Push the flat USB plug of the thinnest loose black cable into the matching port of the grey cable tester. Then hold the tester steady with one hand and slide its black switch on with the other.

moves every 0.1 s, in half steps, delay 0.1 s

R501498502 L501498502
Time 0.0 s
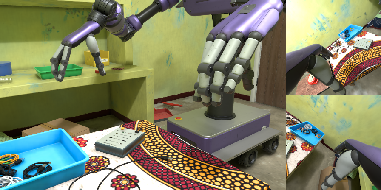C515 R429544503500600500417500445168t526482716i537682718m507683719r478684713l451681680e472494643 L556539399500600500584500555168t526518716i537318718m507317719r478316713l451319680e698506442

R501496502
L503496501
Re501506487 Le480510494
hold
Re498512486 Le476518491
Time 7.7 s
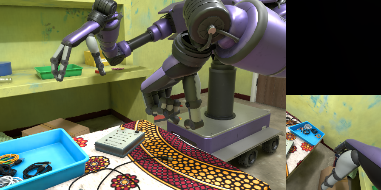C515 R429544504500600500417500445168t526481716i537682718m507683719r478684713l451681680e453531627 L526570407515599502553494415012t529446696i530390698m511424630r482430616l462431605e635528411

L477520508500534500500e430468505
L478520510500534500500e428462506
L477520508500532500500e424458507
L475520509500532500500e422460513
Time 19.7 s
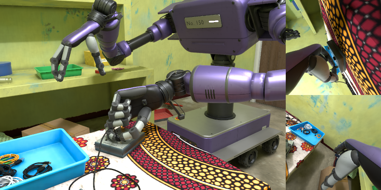C515 R429544504500600500417500445168t526482716i537682718m507683719r478684713l451681680e452532627 L476586421467534412591488461000t528436696i532402699m512421610r482425598l461427589e636538415

L502502504499502507500
L506502504501506513500
L510500502510512513500e539498494
L512500501516516512500e547486488
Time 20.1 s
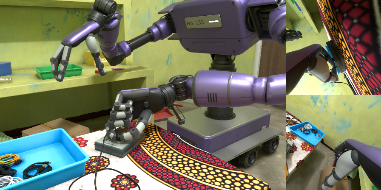C515 R429544504500600500417500445168t526482716i537682718m507683719r478684713l451681680e453532627 L477586422463529412591495460000t528436696i532403698m512421609r482425598l461427589e639541416

L513498499522512514500
L512500497522508514500
L505500498512504508500
hold
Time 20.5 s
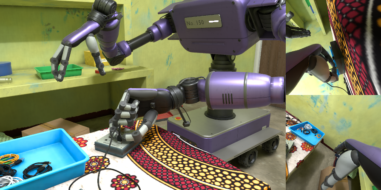C515 R429544504500600500417500445168t526482716i537682718m507683719r478684713l451681680e452532627 L478586423453536419588509453000t528436696i532403698m512421609r482425598l461427589e651538414

L501502502500500500500
hold
L503500501
hold
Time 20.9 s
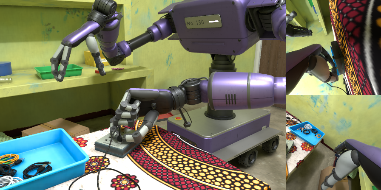C515 R429544504500600500417500445168t526482716i537682718m507683719r478684713l451681680e453532627 L478586423451538421587512452000t528436696i532403699m512421609r482425598l461427589e652538414

Lt504490497i501509495
hold
L503502501
L503504501
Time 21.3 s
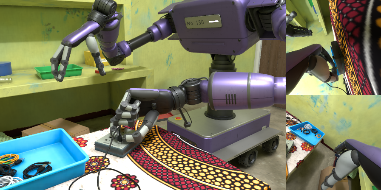C515 R429544504500600500417500445168t526482716i537682718m507683719r478684713l451681680e453532627 L478586423451538421587512452000t528436696i531402698m512421609r482425598l461427589e652538414

L501506502
L500506500
hold
L503504501500498500500t502493497i501507496
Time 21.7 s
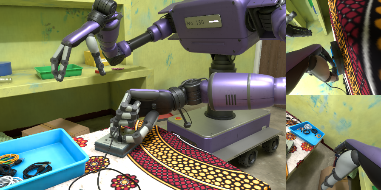C515 R429544504500600500417500445168t526482716i537682718m507683719r478684713l451681680e453532627 L478587423451538421587512452000t529436696i531402698m512421609r482425598l461427589e652538414

L503502501t501498499i501502499
L500498500t500501500i500499500l500500501
Lt500502500i500498500l500500501
Lt500504500i499496500l501500500
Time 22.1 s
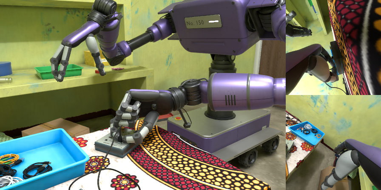C515 R429544504500600500417500445168t526482716i537682718m507683719r478684713l451681680e452532627 L478587423452538421587512453000t529436696i531402698m512421609r482425598l461427589e652539414

Lt500508500i499492500m500501505r500501503l501501503
Li499491500m500501510r500501506l502503508
Lm499501510r500502506l501502505
Lm499500511r500503511l502504506
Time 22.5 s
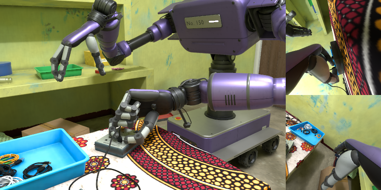C515 R429544504500600500417500445168t526482716i537682718m507683719r478684713l451681680e452532627 L478587423452538421587512453007t529442696i530396698m512422612r482426600l461428591e652539414

L502496499m500501509l502502505
L499494498499502498500t501500499m500502507r500499506l502502505
L498492496499502494500m500500504r500500504l501500503
L498492495499502492500m500500503l501500503
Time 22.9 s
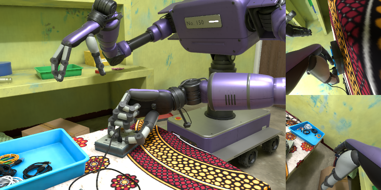C515 R429544503500600500417500445168t526482716i537682718m507683719r478684713l451681680e452532627 L478587422452538421587511452011t529445696i530391699m511424627r483428612l463432600e652538414

L498490495499502492500l500500503
L498490495499502492500r500501502
L498490495499502492500l500499501
L498490495499502492500
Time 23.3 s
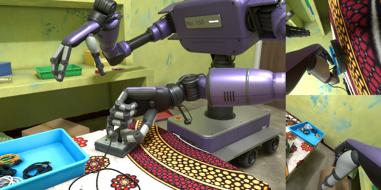C515 R429544504500600500417500445168t526482716i537682718m507683719r478684713l451681680e452532627 L477585421453539421587505451011t530445695i530391699m511424629r483429615l462432604e650534412

L498492496499500494500
L498494496
hold
L500498500500502500500
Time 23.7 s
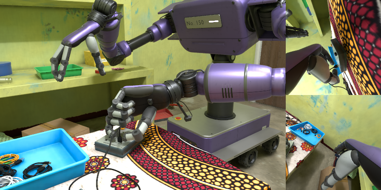C515 R429544504500600500417500445168t526482716i537682718m507683719r478684713l451681680e453532627 L477584420455540421587500451011t530445695i530391699m511424629r483430616l462431604e648531411

hold
L503496501500500500500
L503498501
Lt500496500i501505499
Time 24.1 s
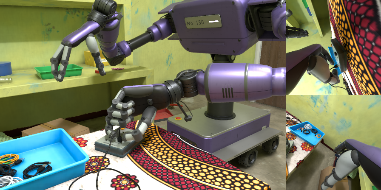C515 R429544504500600500417500445168t526482716i537682718m507683719r478684713l451681680e452532627 L477584420454540421587500450011t530445695i530391699m511424629r483430616l462431604e648531411

Lt500495500i501506499
Li500506500
Li500505500
Lt500499500i500505500
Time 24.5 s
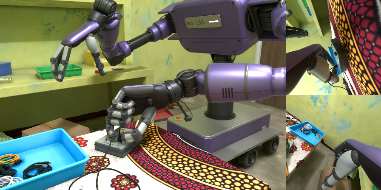C515 R429544504500600500417500445168t526482716i537682718m507683719r478684713l451681680e452532627 L477584420454541421587500450004t530440695i531396698m511424629r483430616l462431604e648531411

Lt500498501i501505500
Lt500497500i501505500
Lt499496500i500505500
Lt500496500i500501500
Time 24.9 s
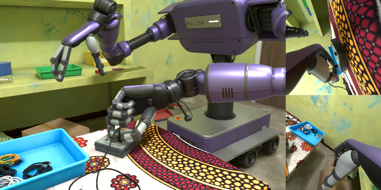C515 R429544504500600500417500445168t526482716i537682718m507683719r478684713l451681680e452532627 L477584420454541421587500450000t530438696i532401699m511424629r483430616l462431604e648531411

Lt500498499i500503498r500500499
Lt501493497i501509495m500500496r500499495l501500497
Lt502487494i503515492m500501494r500500495l501499495
Lt502485493i503516491r500500495
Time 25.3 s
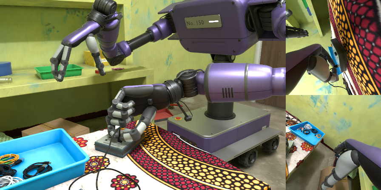C515 R429544504500600500417500445168t526482716i537682718m507683719r478684713l451681680e452532627 L477584420454541421587500450000t529436695i531403698m511424629r483429614l463431603e648531411

Lt502484494i503517492m500500494r500500495l501499496
Lt502484494m500500494r500499495l501499496
Li503517492m500500494r500499495l501499496
Lt502483493i503517491m500500495r499499495l501499496
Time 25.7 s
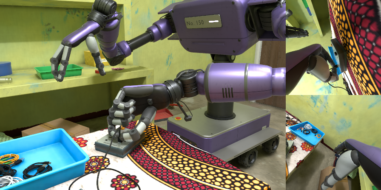C515 R429544504500600500417500445168t526482716i537682718m507683719r478684713l451681680e452532627 L477584420454541421587500450000t530435695i532405698m512424620r483429607l463430597e648531411

Lm500500495r499499495l500499496
Lm500500495r499499495l500499496
L502502499m500499496r500499496l500499496
L502504499m500498497r500498497l500499497
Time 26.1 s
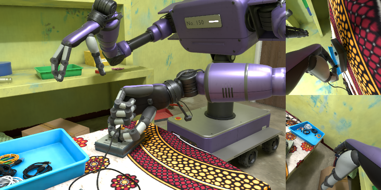C515 R429544504500600500417500445168t526482716i537682718m507683719r478684713l451681680e452532627 L477584420454541421587500450000t529435695i532405698m512424614r483428601l462428592e648531411

L504508500
L504510500m499498498r499497499l500499499
L504514498
L505516498
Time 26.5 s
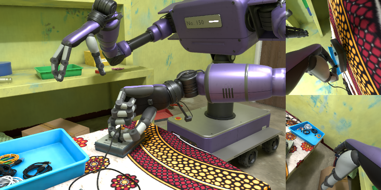C515 R429544504500600500417500445168t526482716i537682718m507683719r478684713l451681680e453532627 L477584420454540421587501450000t529435695i531405698m512422610r483426598l461427589e648531411

L506518499
R502498499 L505520498
L507524497e491508504
L507522497
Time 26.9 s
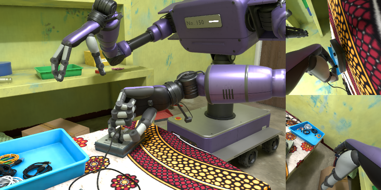C515 R429544504500600500417500445168t526482716i537682718m507683719r478684713l451681680e453532627 L477585420454541421587501450000t528435695i531404698m511421609r482425598l461427589e648532411

L507522497
L507524497
hold
hold
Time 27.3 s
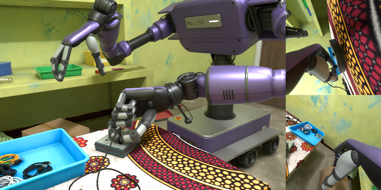C515 R429544504500600500417500445168t526482716i537682718m507683719r478684713l451681680e453532627 L477586420454540421587501450000t527434694i531404698m511421609r482425598l461427589e648532411

L504514498
L503504501
L503498501
L503494501
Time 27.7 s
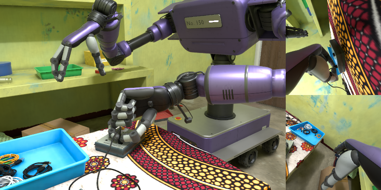C515 R429544503500600500417500445168t526482716i537682718m507683719r478684713l451681680e453532627 L477586420454541421587501450000t528434695i531404698m511421609r482425598l461427589e648531411

L503490501t503483493i504519490r500499499
L500488500
hold
Lt501487495i502514493
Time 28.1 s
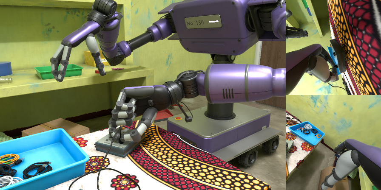C515 R429544503500600500417500445168t526482716i537682718m507683719r478684713l451681680e453532627 L477585420454541421587500450000t530434695i532405698m511421609r482425598l461427589e648531411

Lt500496499i500505498
Lt500501500i499499500l500500501
Lt500502500i500498500l500500501
Lt500504500i500496500l501500500
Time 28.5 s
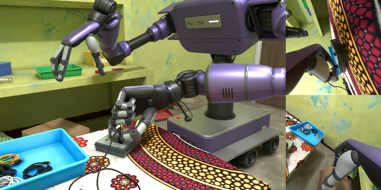C515 R429544503500600500417500445168t526482716i537682718m507683719r478684713l451681680e453531627 L477584420454540421587500450000t530435695i532405698m511421609r482425598l461427589e648531411

Lt500505500i500495500l501500500
Lt500512501i498486500m500502509r500503507l501503506
Lt500509500m500501510r500502506l501502505
Li498491500m500501510r500504511l502503510
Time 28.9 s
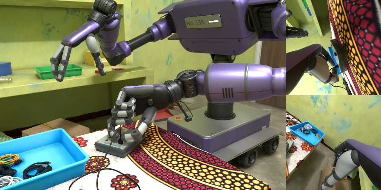C515 R429544503500600500417500445168t526482716i537682718m507683719r478684713l451681680e453531627 L477584420454540421587500450006t529442695i532398698m511422611r483425599l461428590e648531411

Lt500501500m500500510r500501507l501500506
Lm500501509r500499506l500499505
Lm500502506r500500504l500500503
Lm500500504r500500504
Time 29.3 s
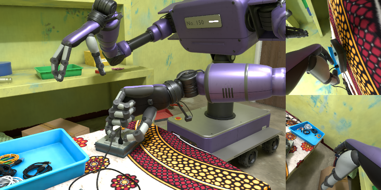C515 R429544503500600500417500445168t526482716i537682718m507683719r478684713l451681680e453531627 L477584420454541421587500450016t529448695i530388698m511424626r483428610l462429600e648531411

Ll501501502
Lr500501502l501501502
Lr500501502
Lr500501502
Lr500501501l501501501
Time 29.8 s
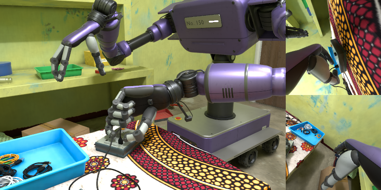C515 R429544503500600500417500445168t526482716i537682718m507683719r478684713l451681680e453531627 L477585420454541421587500450015t529447696i530388698m511424629r483429615l462431603e648531411

hold
hold
R506502493500498500500e500500500 L503496503
R512506484497496499500e496492502 L505494506
R520510471497494497500e497490499 L507492510
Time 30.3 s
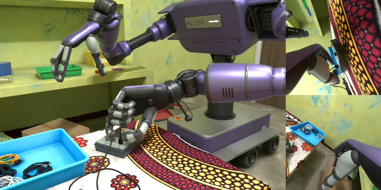C515 R430545502500600500417500444168t526482716i537682718m507683719r478684713l451681680e452531627 L477584420454541421587500450015t529447696i530388698m511424629r483430616l463432604e648531411

R527514457495490494500e494484496 L508490514
R536522442492486492500e499488492 L510488517
R541526436490486493500e512508482 L513488518502500499500
R545526434488486492500e522524475 L519484518509500500500
